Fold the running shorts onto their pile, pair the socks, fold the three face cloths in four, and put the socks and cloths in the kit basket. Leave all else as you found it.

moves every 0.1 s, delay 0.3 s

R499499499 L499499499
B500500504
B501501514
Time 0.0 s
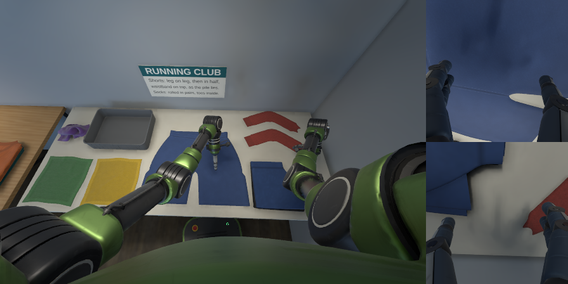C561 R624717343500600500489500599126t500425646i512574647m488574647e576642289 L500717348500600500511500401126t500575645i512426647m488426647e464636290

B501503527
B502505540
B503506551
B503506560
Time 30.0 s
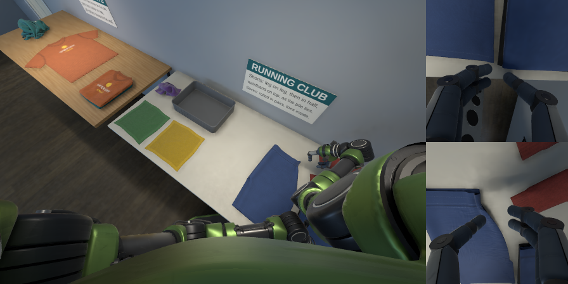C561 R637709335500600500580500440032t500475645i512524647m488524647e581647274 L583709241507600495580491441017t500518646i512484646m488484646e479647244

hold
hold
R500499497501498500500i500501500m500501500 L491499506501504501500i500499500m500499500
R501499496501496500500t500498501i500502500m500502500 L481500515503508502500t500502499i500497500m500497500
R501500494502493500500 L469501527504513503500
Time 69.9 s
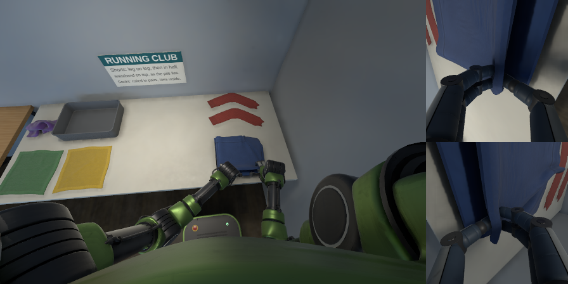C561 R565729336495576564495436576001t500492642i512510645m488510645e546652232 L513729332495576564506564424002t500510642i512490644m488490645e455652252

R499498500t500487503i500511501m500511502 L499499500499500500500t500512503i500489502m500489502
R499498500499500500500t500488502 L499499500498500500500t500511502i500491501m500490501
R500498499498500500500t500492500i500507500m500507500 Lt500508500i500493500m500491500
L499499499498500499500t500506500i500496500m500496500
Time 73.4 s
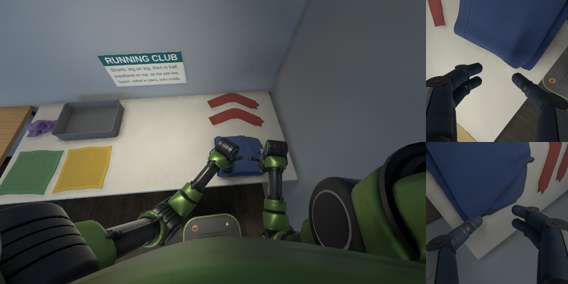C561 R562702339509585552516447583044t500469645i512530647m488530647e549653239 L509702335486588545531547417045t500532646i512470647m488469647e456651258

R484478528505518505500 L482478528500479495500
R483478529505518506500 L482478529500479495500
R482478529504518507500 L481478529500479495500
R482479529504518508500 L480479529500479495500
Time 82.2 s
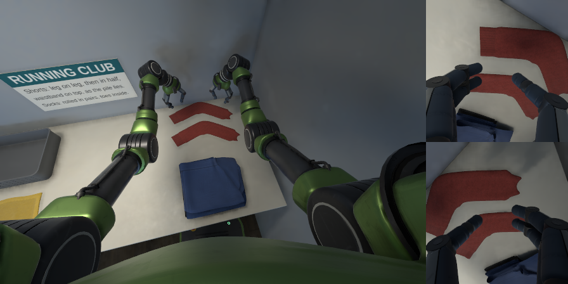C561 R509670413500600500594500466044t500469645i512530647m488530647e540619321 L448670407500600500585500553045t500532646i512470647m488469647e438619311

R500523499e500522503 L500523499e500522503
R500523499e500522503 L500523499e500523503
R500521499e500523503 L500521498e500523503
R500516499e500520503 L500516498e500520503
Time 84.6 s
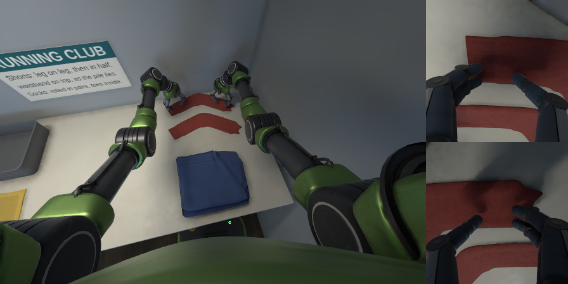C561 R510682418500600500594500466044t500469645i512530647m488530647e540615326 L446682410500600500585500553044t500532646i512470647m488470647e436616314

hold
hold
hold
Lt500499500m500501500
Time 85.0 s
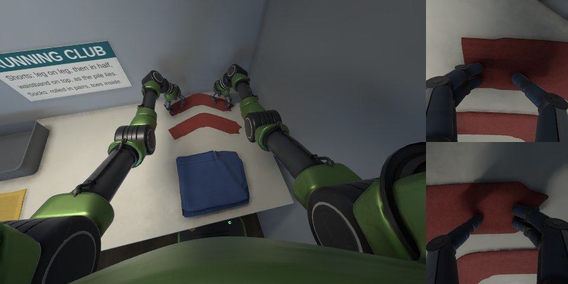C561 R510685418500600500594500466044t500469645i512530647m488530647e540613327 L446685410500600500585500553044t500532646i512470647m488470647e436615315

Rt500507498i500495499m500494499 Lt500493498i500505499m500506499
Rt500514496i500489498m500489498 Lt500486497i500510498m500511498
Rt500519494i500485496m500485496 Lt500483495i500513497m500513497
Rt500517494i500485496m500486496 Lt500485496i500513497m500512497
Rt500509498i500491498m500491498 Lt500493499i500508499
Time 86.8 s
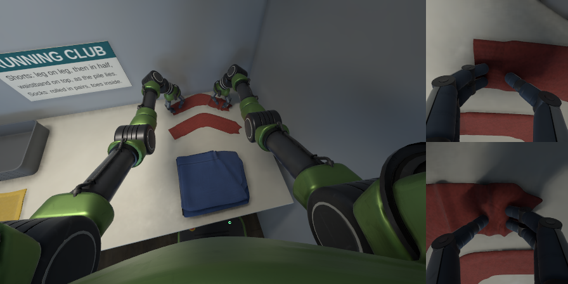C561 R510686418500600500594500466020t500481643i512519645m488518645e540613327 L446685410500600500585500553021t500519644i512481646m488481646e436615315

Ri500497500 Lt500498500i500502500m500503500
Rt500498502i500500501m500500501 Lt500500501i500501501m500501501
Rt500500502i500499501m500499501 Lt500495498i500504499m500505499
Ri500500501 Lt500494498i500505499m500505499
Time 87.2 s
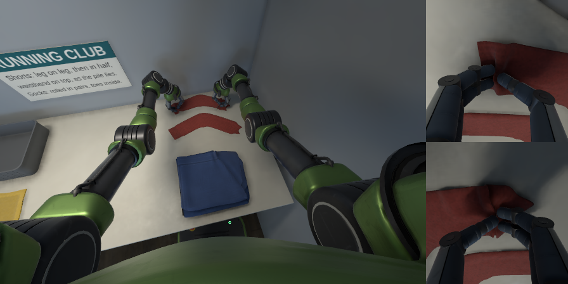C561 R510686418500600500594500466000t500494640i512508643m488508643e540613327 L446686410500600500585500553003t500509642i512489644m488489644e436615315

Rt500506498i500495498m500494498 Lt500488495i500510497m500510496
Rt500509496i500492497m500492497 Li500509497m500509497
R500500498t500514493i500488495m500488495 Lt500483490i500515493m500515493
Rt500512494 Li500515493m500515493
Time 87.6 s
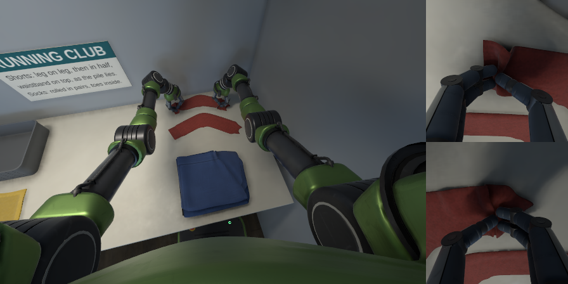C561 R510686418500600500594500466000t500493642i512507644m488507644e540613327 L446686410500600500585500553000t500506641i512492644m488492644e436615315

Rt500518490i500485493m500485493 Lt500480488i500517491m500518491
R501499498t500519488i500484492m500483492 Lt500479487i500517491
Ri500483491m500483491 Li500517491m500519491
Rt500520487m500483491
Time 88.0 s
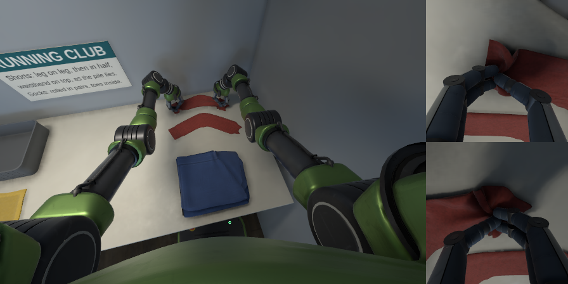C561 R510686418500600500594500466000t500497640i512503643m488503643e540613327 L446686410500600500585500553000t500504641i512494644m488493644e436615315

hold
Li500518491
Lm500519490
hold
Ri500483491
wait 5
R500494497 L501494498
R501488497 L501489497
R501481496 L501481497
R501476495i500484491m500484491 L500476495t500479487
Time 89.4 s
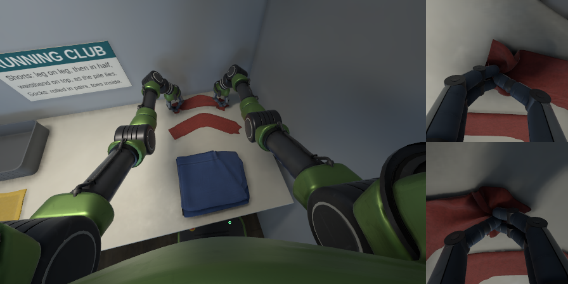C561 R510686418500600500594500466000t500497641i512503643m488502643e540613327 L446686410500600500585500553000t500504641i512495644m488494644e436615315

R501473493m500484491 L501473493
R502473491 L502474490
R503475487t500493506i500503504m500503504 L503475487
R504478484m500504504 L504478484
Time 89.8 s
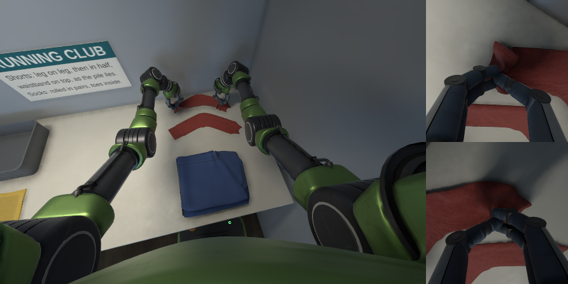C561 R511679417500600500594500466000t500500639i512501643m488501643e540616325 L446679409500600500585500553000t500504641i512495644m488494644e437617313

R504481483t500495505 L504481483
R503484483t500502499i500496498m500496498 L504484483
R503489486t500499500i500498499m500498499 L503488486
R502493491t500499501 L502494491
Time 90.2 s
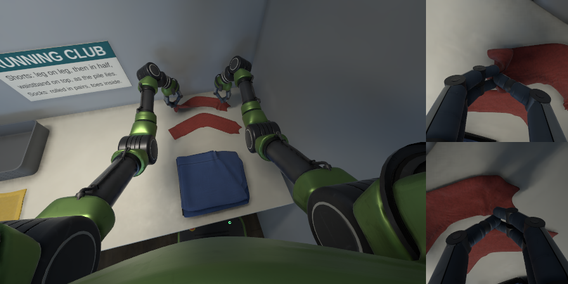C561 R512671413500600500594500466000t500497643i512503646m488503646e541621321 L447671405500600500585500553000t500504641i512495644m488494644e437622310

Ri500499500m500499500
Rt500498501 L500499498
Ri500499500m500499500
Ri500500499m500500499
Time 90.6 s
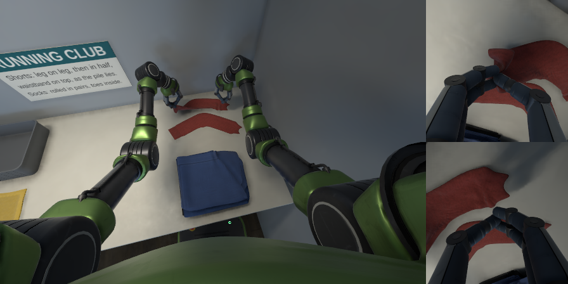C561 R512667409500600500594500466000t500497643i512503646m488503646e541625318 L448667401500600500585500553000t500504641i512495644m488494644e438626306

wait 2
R500499499500499500500t500496501i500503501m500503501
R499499500t500491502i500508501m500508501
R498499501500498499500t500489502i500510501m500510501
R497500502500497499500
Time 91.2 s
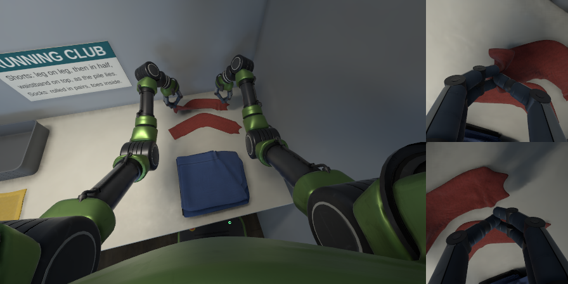C561 R512667409500600500594500466000t500496643i512503646m488503646e542625318 L448667401500600500585500553000t500504641i512495644m488494644e438626306

R497500502t500494500i500507500m500507500
R497501501500497500500t500494500i500506500m500506500
R497501501500497500500i500505500m500505500
R497501502500497499500t500495500i500505500m500505500
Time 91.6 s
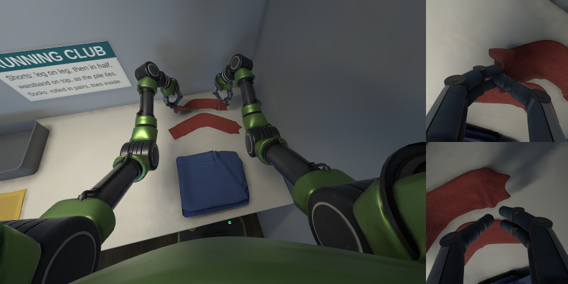C561 R512667410501600500595499468009t500486645i512512647m488512647e541624319 L448667401500600500585500553000t500504641i512495644m488494644e438626306

R497501502500497499500
R496501502t500495500i500505500m500505500
R496503502500497500500
R497503502500497499500t500495500i500505500m500505500
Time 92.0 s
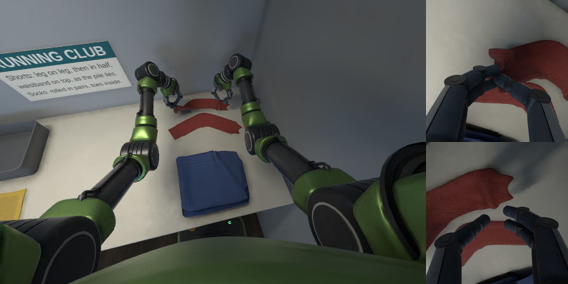C561 R511668410501600500596499472021t500480645i512518646m488518647e540622320 L448667401500600500585500553000t500504641i512495644m488494644e438626306

R497504502500497499500i500504500m500504500
R497504502t500495500i500505500m500506500
R497505502500498500500i500504500m500504500
R497506503500497500500t500495500i500505500m500505500
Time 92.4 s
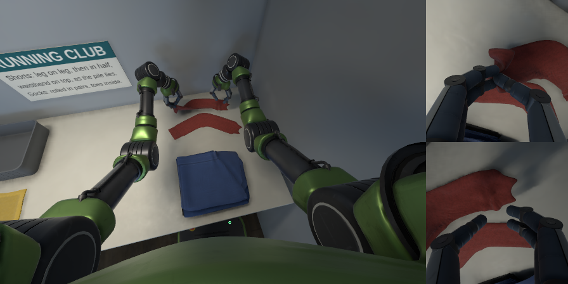C561 R509669412502600499597498475031t500475645i512523647m488523647e540620322 L448667401500600500585500553000t500504641i512495644m488494644e438626306

R497507503i500504500
R497507503500498499500t500495500i500505500m500505500
R498509503500498499500i500504500
R498510504t500495500i500505500m500506500
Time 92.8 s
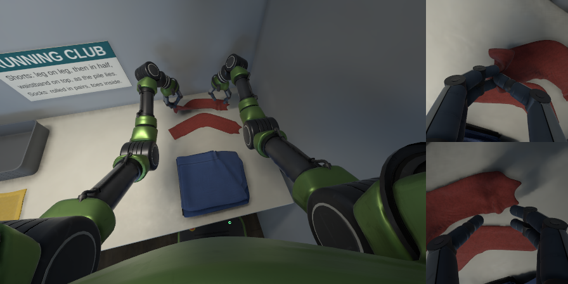C561 R508672413503600499598497478041t500470645i512528647m488528647e539618323 L448667401500600500585500553000t500504641i512495644m488494644e438626306

R498512505501498500500i500504500m500504500
R498514504t500496500i500505500m500504500
R499516503i500503500m500503500
R499516503500500500500t500498500i500503500
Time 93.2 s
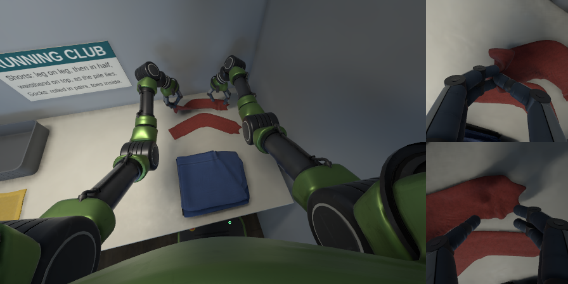C561 R507675415504600499598496480051t500465645i512533647m488534647e538615326 L448667401500600500585500553000t500504641i512495644m488494644e438626306

R500516502m500502500
R500513501t500499500
R500511500t500499500
R500507499
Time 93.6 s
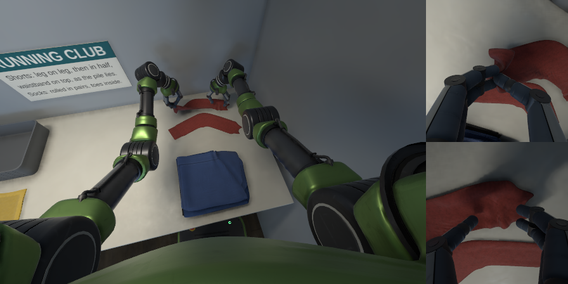C561 R507681416504600499598496481057t500462645i512537647m488537647e537610329 L448667401500600500585500553000t500504641i512495644m488494644e438626306

R500503498
hold
Rt500498501
hold
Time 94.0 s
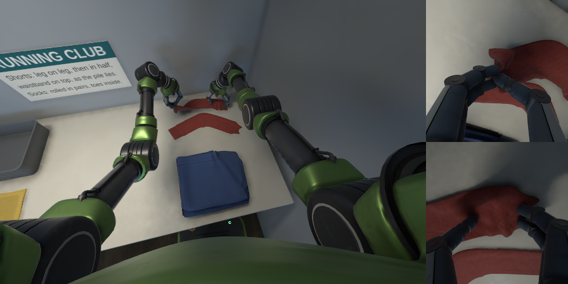C561 R507685418504600499598496481059t500462645i512538647m488537647e537602333 L448667401500600500585500553000t500504641i512495644m488494644e438626306

hold
Rt500501500i500499500m500499500
Rt500507499i500495499m500495499
Rt500512498i500491499m500491499
Rt500513498i500490499m500490499
Rt500511498i500491499m500491499
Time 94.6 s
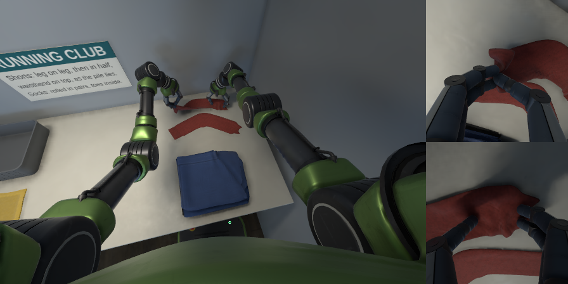C561 R506685418503600500598497481058t500462645i512537647m488537647e537601334 L448667401500600500585500553000t500504641i512495644m488494644e438626306

Rt500506500
Rt500502501i500497500
Rt500498502i500500501m500501501
Rt500493502i500504501m500504501
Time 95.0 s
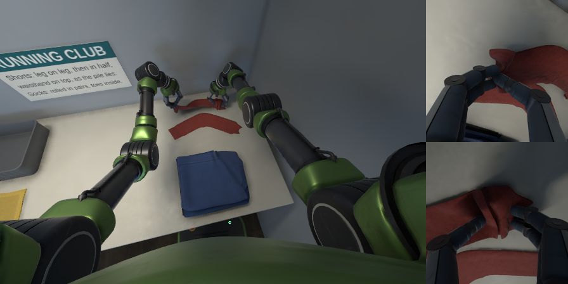C561 R506686418503600500598497481036t500475643i512528645m488528645e537601334 L448667401500600500585500553000t500504641i512495644m488494644e438626306

Rt500491502i500506501m500506501
Rt500490502m500505501
Rt500491502
Rt500492501
Rt500493501
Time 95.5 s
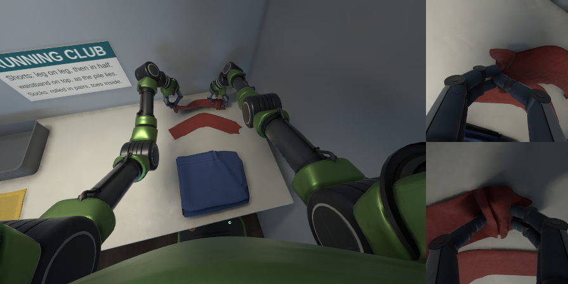C561 R506686418503600500598497481037t500474644i512528646m488528646e536601334 L448667401500600500585500553000t500504641i512495644m488494644e438626306

Rt500499500i500499500m500499500
Rt500507499i500495499m500495499
Rt500515497i500490498m500490498
Rt500520495i500487497m500486497
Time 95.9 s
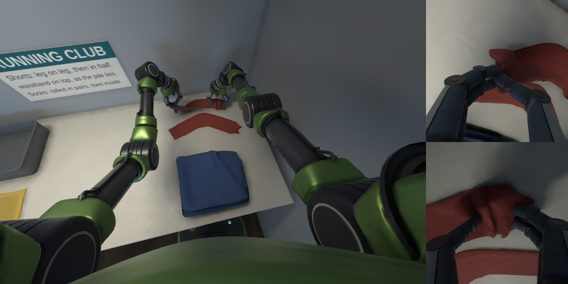C561 R506685419503600500598497481047t500467645i512531646m488531647e536601334 L448667401500600500585500553000t500504641i512495644m488494644e438626306

Rt500519495i500486497m500485497
Rt500510498i500491499m500491498
Rt500502501i500496500m500496500
R501498496t500497502i500500501m500500501
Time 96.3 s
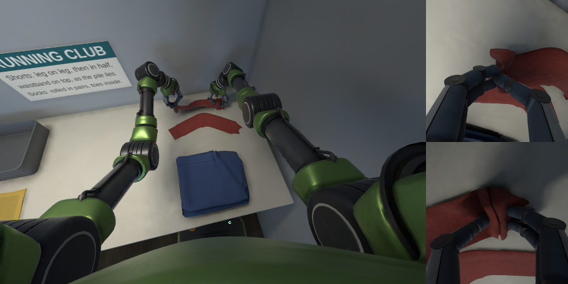C561 R507686418503600499598497481020t500483642i512521644m488520644e537601334 L448667401500600500585500553000t500504641i512495644m488494644e438626306

Rt500494503i500504502m500504502
Rt500489503i500508502m500508502
Rt500487503i500509502m500510502
Rt500487503i500508502m500509502
Rt500489503i500507502m500507502
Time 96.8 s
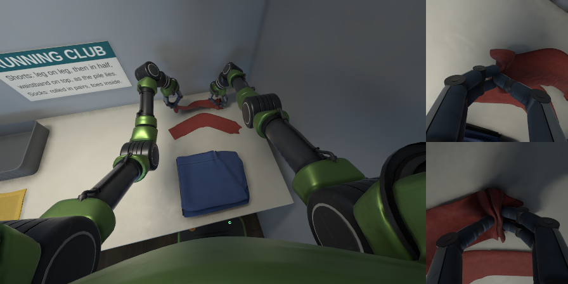C561 R507686418504600499598496481011t500487642i512516644m488515644e536601334 L448667401500600500585500553000t500504641i512495644m488494644e438626306

Rt500497502i500500501m500501501
Rt500505500i500494499m500494499
Rt500512497i500489497m500489497
Rt500514495i500488496m500487496
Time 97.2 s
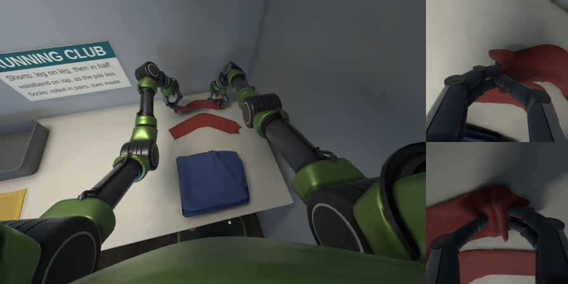C561 R507685418503600500598497481032t500476644i512525647m488525647e536601334 L448667401500600500585500553000t500504641i512495644m488494644e438626306

Rt500511496i500491497
Rt500504499i500496499m500495499
Ri500498501
Rt500500501m500499501
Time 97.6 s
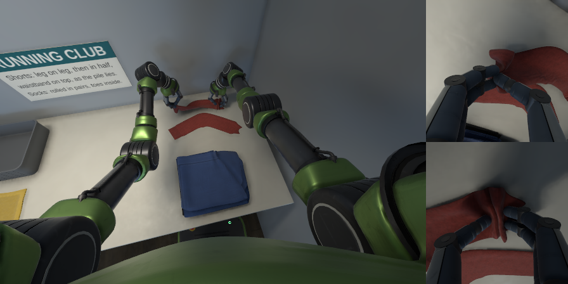C561 R507686418503600500598497481018t500483643i512518645m488518645e537601334 L448667401500600500585500553000t500504641i512495644m488494644e438626306

R500499496t500503500i500497500m500497500
Rt500507499i500494499m500494499
Rt500506499i500495499m500495499
Rt500503500i500498500m500497500
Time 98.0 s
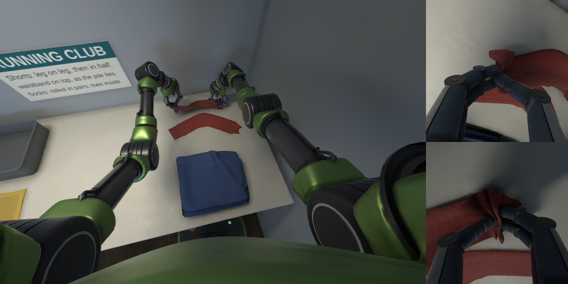C561 R507686418504600499598496481006t500489642i512512644m488512644e536601334 L448667401500600500585500553000t500504641i512495644m488494644e438626306

Rt500501500m500498500
Ri500499500
Rt500501500m500498500
Rt500506497i500494498m500494498
Rt500513494i500489496m500488496
Rt500522487i500482491m500481491
Rt500524486i500481491m500480491
R501500496m500480490
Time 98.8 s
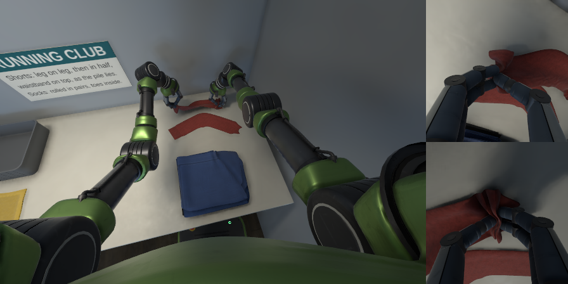C561 R506686418504600499598496481001t500491642i512510644m488510645e536601334 L448667401500600500585500553000t500504641i512495644m488494644e438626306

Rt500523486i500481491
hold
hold
hold
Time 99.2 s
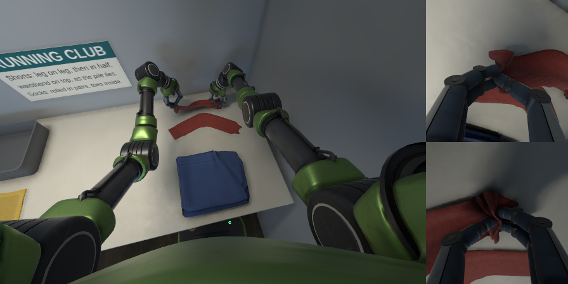C561 R506686418504600499598496481000t500493642i512508644m488509644e536601334 L448667401500600500585500553000t500504641i512495644m488494644e438626306

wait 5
R501495497 L501499499
R501490496500501501500 L501498499
R501483495501501502500 L501497499
R501478494501502503500 L502496499
R501474493 L502495499
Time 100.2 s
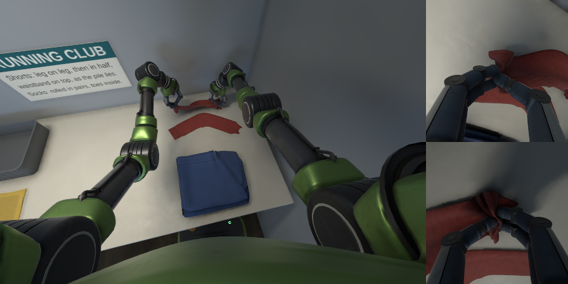C561 R506686418504600499598496481000t500492642i512508644m488508644e536601334 L448667401500600500585500553000t500504641i512495644m488494644e438626306

R501474493500502502500 L503495499
R500475493500503501500 L503494499
R500476493 L503494499
R500475492500503500500 L503492498
